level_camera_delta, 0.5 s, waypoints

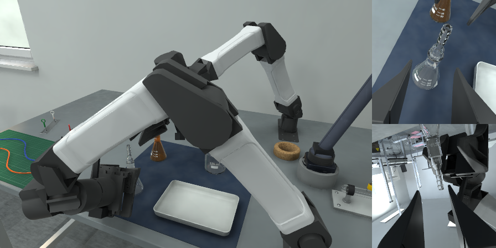R -123 304 551, -64 35 -69, 74 1 -68, 36. L -144 358 499, 22 56 80, 97 -2 -25, 55. Camera 441, 0 43 90, 100 0 0

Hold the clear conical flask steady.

R493511486504500495496 L504518521500499502495
